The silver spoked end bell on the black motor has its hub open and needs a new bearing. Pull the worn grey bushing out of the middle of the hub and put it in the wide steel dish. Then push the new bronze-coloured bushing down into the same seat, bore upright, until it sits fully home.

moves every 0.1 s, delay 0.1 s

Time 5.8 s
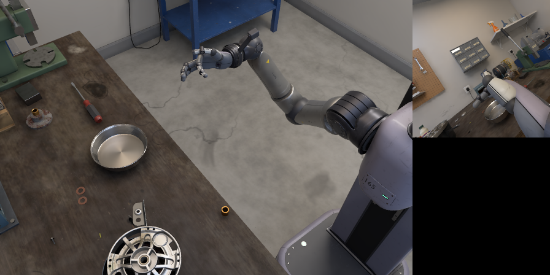C551 R494662429479499402403485521000t546577557i517536598m503590605r489590602e570728462

R495500477507500504500e509483515
R491500460513500508500e496485511
R488500447517501511500e486482509
R486500437520501513500e479477510
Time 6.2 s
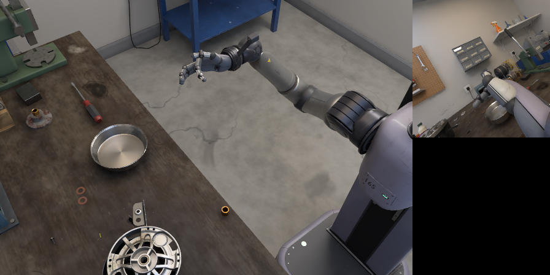C551 R493663422479506402404479519000t546577557i517536598m503590605r489590602e574720468

R486500433521501513500e474471510
R486500431522501514500e469465510
R486500431522501514500e466457509
R486500430522501514500
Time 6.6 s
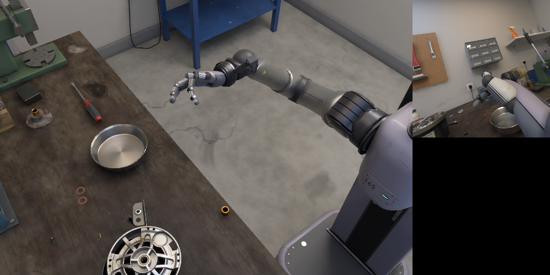C551 R489663404476522405408464515000t546577557i517536598m503590605r489590602e568714471

R486500430522500514500
R486501430522500514500
R486500430522501514500
R486500430522501514500
